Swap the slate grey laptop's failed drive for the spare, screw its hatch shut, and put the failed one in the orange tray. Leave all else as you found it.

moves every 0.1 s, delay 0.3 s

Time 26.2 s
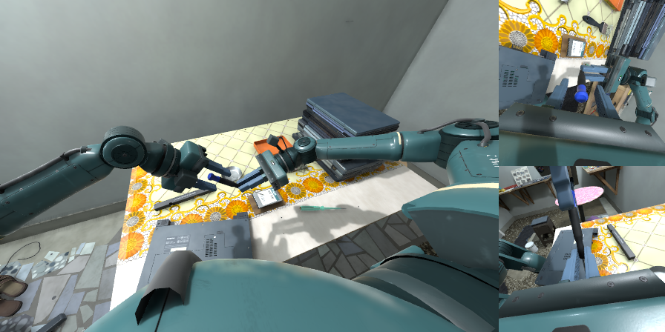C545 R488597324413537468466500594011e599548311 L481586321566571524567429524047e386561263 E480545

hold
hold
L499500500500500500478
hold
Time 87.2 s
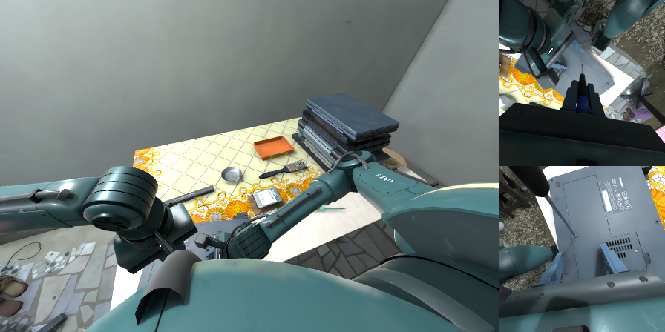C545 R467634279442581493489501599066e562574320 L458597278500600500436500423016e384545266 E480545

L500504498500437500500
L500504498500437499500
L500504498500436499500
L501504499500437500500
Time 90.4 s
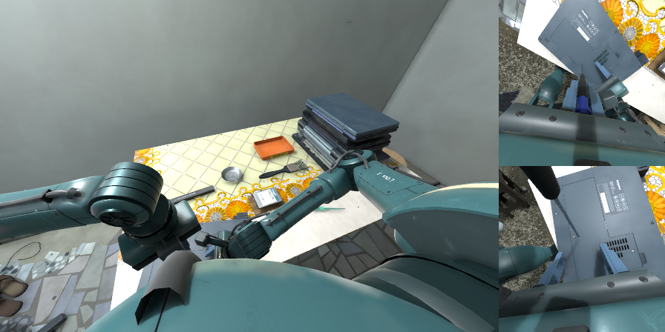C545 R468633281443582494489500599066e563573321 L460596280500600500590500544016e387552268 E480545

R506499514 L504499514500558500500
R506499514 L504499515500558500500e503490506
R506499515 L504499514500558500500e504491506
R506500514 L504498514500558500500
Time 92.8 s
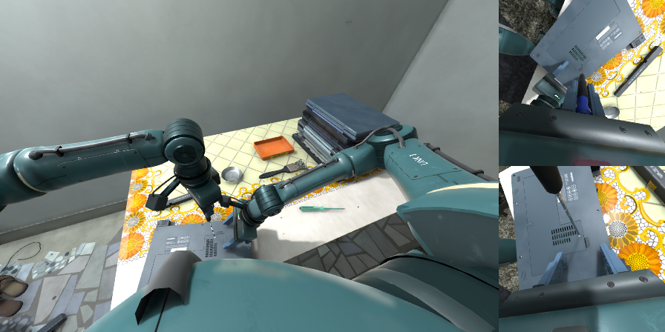C545 R477633304442581494489500599066e576558323 L469596305500600500435500576016e399543279 E480545

R500502500 L500501500500498500500
R500503500 L500502500500496500500
R501503499 L499503500
R501503499 L500504500
L500505500
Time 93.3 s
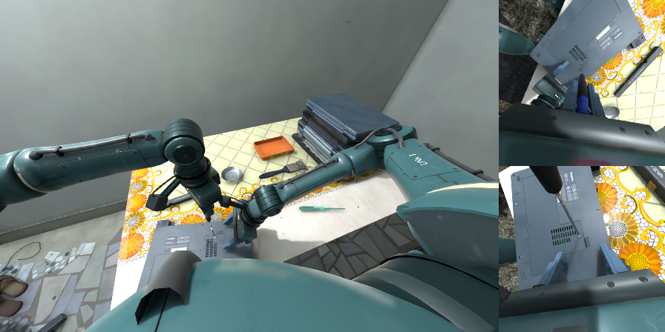C545 R477634304442581494489500599066e576558323 L469597305500600500434500575016e399543279 E480545

L500505500
hold
hold
R500502500 L499504501500475500500
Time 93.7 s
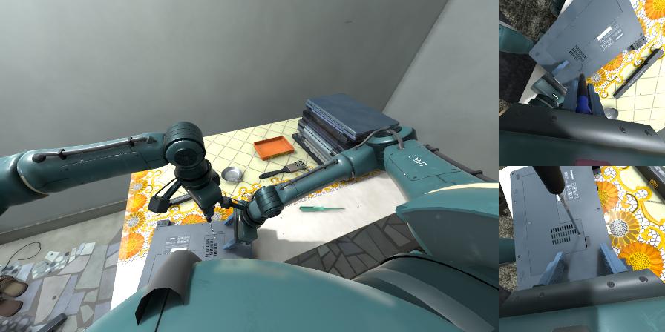C545 R477634304442581494489500599066e576559323 L469598305500600500432500574016e399544279 E480545

R500503500 L499504501500450500500e498501499
L498504501500438500500e499503499
L498504500500437500500e497504498
L498504500500436500500
L498504499500436500500
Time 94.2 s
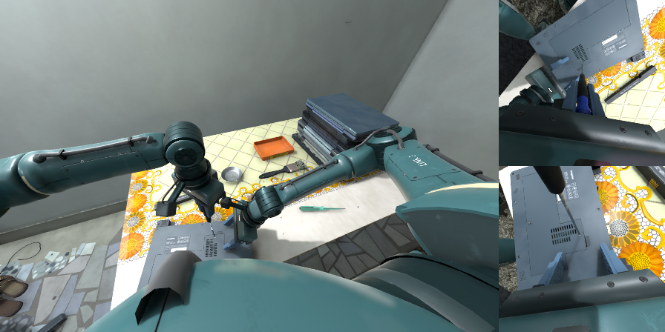C545 R477634304442581494489500599066e576558323 L469598306500600500412500547016e399544279 E480545

L498504499500437500500
L498504498500437500500
L498504498500437500500
L499504498500437499500
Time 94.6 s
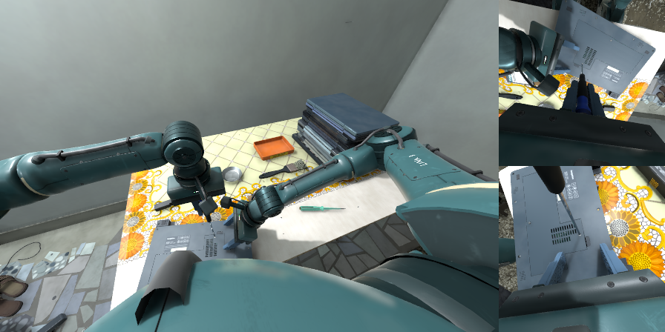C545 R477634304442581493489501599066e576558323 L468598306500600500413500451016e398546278 E480545

L499504498499437499500
L500504498499437499500e501506499
L500504498500437500500
L501504498500437500500
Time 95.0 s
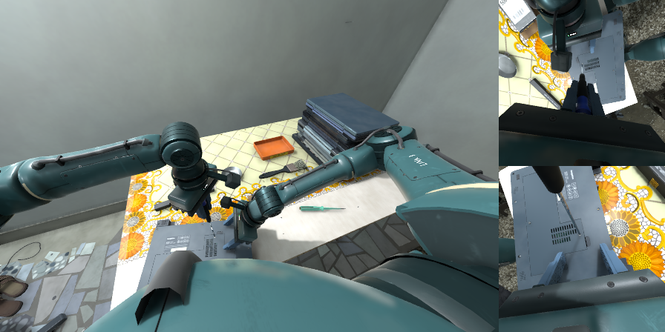C545 R477634304442581493489501599066e576558323 L468598305500600500484500401016e398549278 E480545

L501504499500438499500
L501504499500437499500
L502504499500437499500
L502504500500438499500e502509499
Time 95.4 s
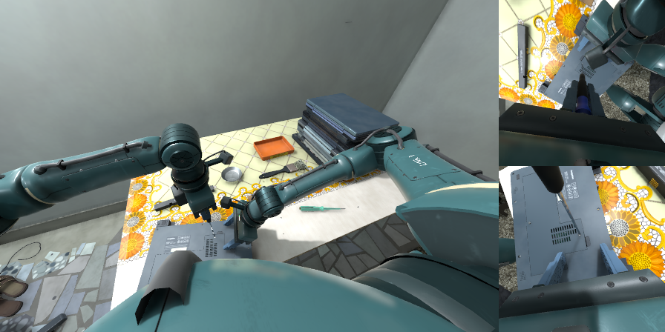C545 R477634304442581493489500599066e576558323 L468598304499600500558501419016e398551277 E480545

L502504501500437499500e503507500
L502504501500437499500e500496501
L502504501500437499500e500496501
L501504502500438499500e501501500
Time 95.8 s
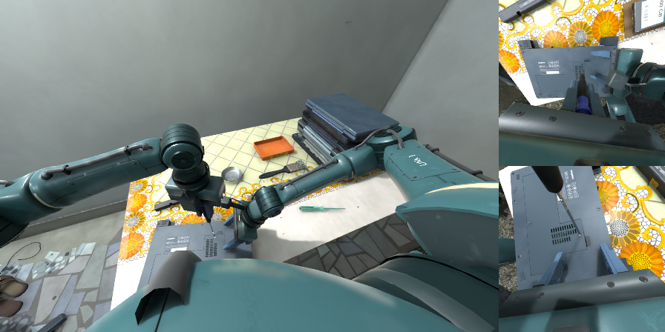C545 R477634304442581493489500599066e576558323 L469598304499600500600501495016e399554277 E480545

L501504502500437499500
L501504502500442500500
L501502501500466500500
L500500500500495499500
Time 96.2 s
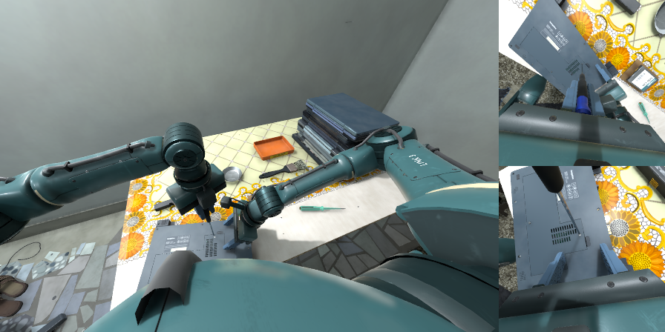C545 R477634304442581493489500599066e576558323 L469598304500600500566501575016e400553278 E480545

L499500499500527499500
L499500499500549500500
L499500499500559500500
L499500499500562500500
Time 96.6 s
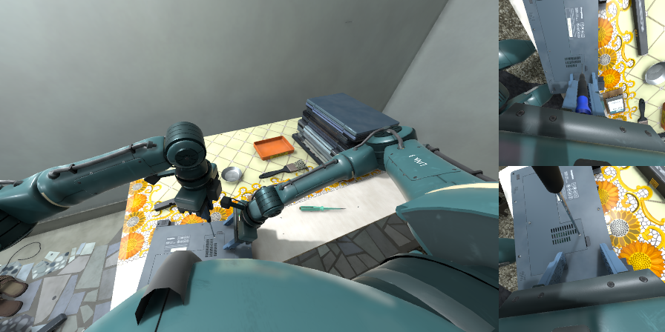C545 R477634304442581493489501599066e576558323 L469598304500600500527500596016e400555278 E480545

L498500499500562500500e496490500
L498500500500562500500
L498500500500562500500
L498500500500562500500
